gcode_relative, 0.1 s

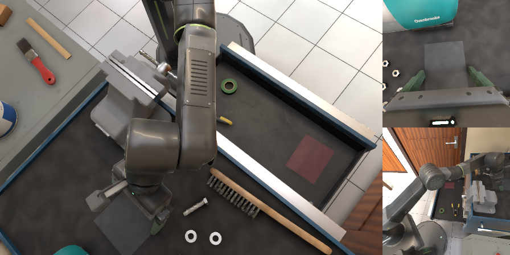R -156 -832 976, -37 -35 -86, -67 74 -1, 110. Camera 27 -858 1551, -9 31 -95, 99 -7 -12

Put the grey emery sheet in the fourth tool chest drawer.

G91 G1 X0.0 Y0.0 Z0.0 A0.2 B0.0 C0.0 S69.8
